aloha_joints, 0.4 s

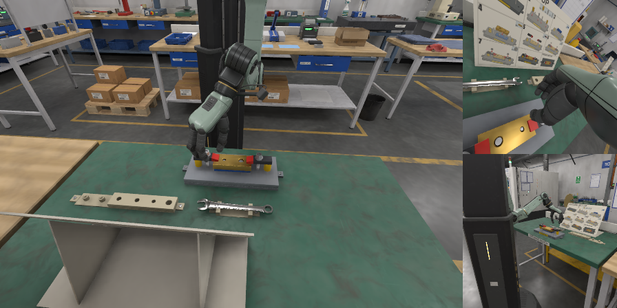R joints 52 5 115 -23 -90 34, 329 -430 974, -1 0 -100, -5 -100 0, 37, tips 20 28 149, 31 84 150, 8 85 150, -13 48 80. Torso joints 754. Base. Camera 743 -728 1367, -58 53 -62, 67 74 0
[0.914, 0.088, 2.006, -0.404, -1.577, 0.590, 0.33, 0.020, 0.028, 0.149, 0.031, 0.084, 0.150, 0.008, 0.085, 0.150, -0.013, 0.048, 0.080, 0.754, 0.000, 0.000, 0.000]

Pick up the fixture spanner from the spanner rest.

[0.927, 0.132, 1.899, -0.229, -1.424, 0.349, 0.33, 0.020, 0.028, 0.149, 0.031, 0.085, 0.150, 0.008, 0.085, 0.150, -0.013, 0.048, 0.080, 0.754, 0.000, 0.000, 0.000]
